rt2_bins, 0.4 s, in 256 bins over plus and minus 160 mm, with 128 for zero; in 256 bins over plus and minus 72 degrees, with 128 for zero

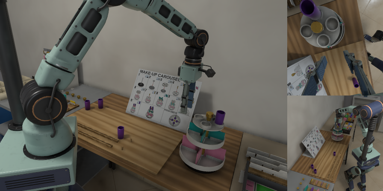R 549 122 263, 1 0 -100, -73 -68 -1, 54. Base. Camera 159 -562 639, 25 88 -40, 97 -26 5

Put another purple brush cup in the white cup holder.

0 70 171 100 128 128 144 156 128 128 128
